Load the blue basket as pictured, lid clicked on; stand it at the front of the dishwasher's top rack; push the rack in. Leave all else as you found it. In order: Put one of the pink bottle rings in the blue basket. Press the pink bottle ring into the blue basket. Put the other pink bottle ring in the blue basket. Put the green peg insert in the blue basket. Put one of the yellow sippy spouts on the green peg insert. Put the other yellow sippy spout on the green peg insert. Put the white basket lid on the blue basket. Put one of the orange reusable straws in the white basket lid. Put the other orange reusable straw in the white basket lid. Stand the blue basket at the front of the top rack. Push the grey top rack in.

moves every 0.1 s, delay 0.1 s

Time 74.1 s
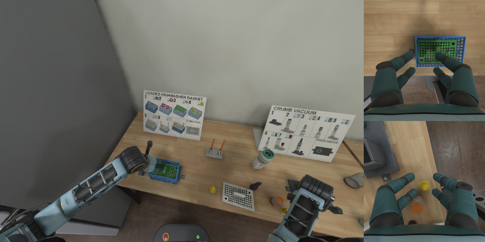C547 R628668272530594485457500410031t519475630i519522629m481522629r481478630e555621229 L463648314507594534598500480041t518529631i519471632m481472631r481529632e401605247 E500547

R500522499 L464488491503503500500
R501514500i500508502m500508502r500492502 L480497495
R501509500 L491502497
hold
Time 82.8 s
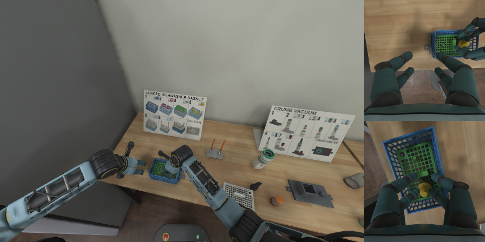C547 R485667318469594515543500590025t519479631i519521631m481517630r481483630e551619251 L449643311509592538597500476043t518530631i519470631m481470631r481530632e387592239 E500547

hold
Rm500499500r500501500
hold
Rm500499500r500500501
Rm500500501r500499500
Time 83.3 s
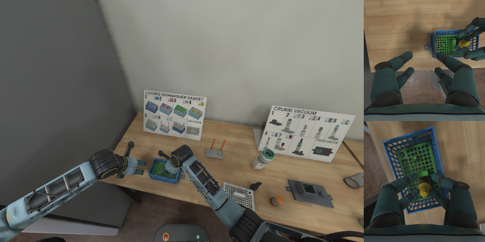C547 R485667318469594515543500590026t519479631i519521631m481518630r481482630e551619251 L449643311509592538597500476043t518530631i519470631m481470631r481530632e387592239 E500547

Rm500501501
R502490499r500499500
R504473500m500502500r500498501
R516463502501505500500m500502500e508501501 L513500497501503500500
